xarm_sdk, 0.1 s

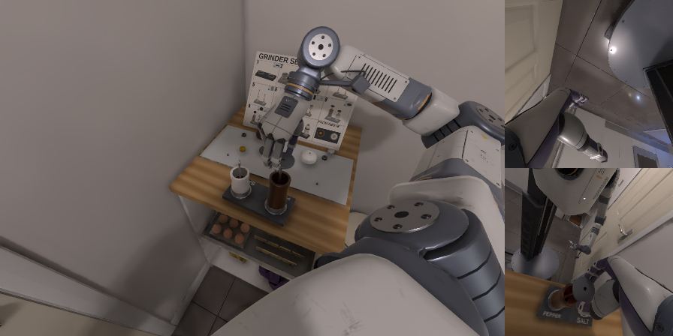R 347 -308 1079, -1 1 -100, -22 98 1, 43, tips 15 16 125, 23 75 125, 7 74 125, -10 43 56, -22 42 51. L 117 216 583, -98 2 -21, -20 -46 87, 96, tips 15 12 123, 21 -106 124, 4 -106 125, -13 -107 122, -28 -104 102. Base. Head -37 47. Camera 114 -48 1412, 55 -41 -73, -60 -80 0
right.set_servo_cartesian([346.8, -307.8, 1078.9, 179.6, -0.3, -167.3])
right.set_gripper_position(385)
right.move_thumb(15.5, 15.7, 124.6)
right.move_index(23.4, 74.6, 125.0)
right.move_middle(6.7, 73.7, 125.2)
right.move_ring(-10.2, 43.0, 56.0)
right.move_little(-21.9, 41.7, 50.6)
left.set_servo_cartesian([117.5, 215.8, 582.7, 103.4, 26.8, -85.3])
left.set_gripper_position(850)
left.move_thumb(15.0, 12.0, 123.1)
left.move_index(21.1, -105.6, 124.2)
left.move_middle(4.0, -106.2, 125.3)
left.move_ring(-12.6, -106.9, 121.5)
left.move_little(-28.2, -104.4, 102.2)
base.move(0.0, 0.0, 0.0)
head.move(-37.0, 47.0)

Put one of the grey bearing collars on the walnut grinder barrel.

right.set_servo_cartesian([347.7, -306.8, 1075.3, 179.6, -0.3, -167.3])
right.set_gripper_position(250)
right.move_thumb(17.0, 36.3, 121.2)
right.move_index(21.8, 62.3, 122.5)
right.move_middle(6.6, 66.3, 123.0)
right.move_ring(-10.6, 42.5, 55.7)
right.move_little(-21.5, 41.7, 50.5)
left.set_servo_cartesian([117.6, 215.7, 582.6, 103.4, 26.8, -85.3])
base.move(-0.1, -0.1, 0.0)
